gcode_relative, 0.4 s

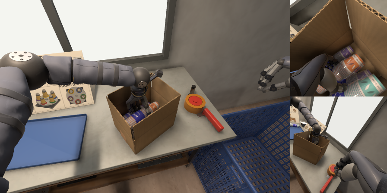R 468 -344 1108, 5 33 -94, 74 62 26, 0, tips 15 41 124, 21 51 126, 4 49 125, -12 51 122, -28 53 109. L 522 36 872, -34 -32 -88, -64 -61 47, 63, tips 15 -7 125, 21 -85 125, 4 -85 125, -13 -86 121, -27 -88 109. Base. Head 4 46. Camera 131 5 1391, 70 4 -72, 6 -100 0

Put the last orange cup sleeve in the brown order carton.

T1 G91 G1 X0.0 Y0.0 Z0.0 A0.0 B0.0 C0.0 S0.2
T2 G91 G1 X1.4 Y1.3 Z7.0 A0.0 B0.0 C0.0 S66.2
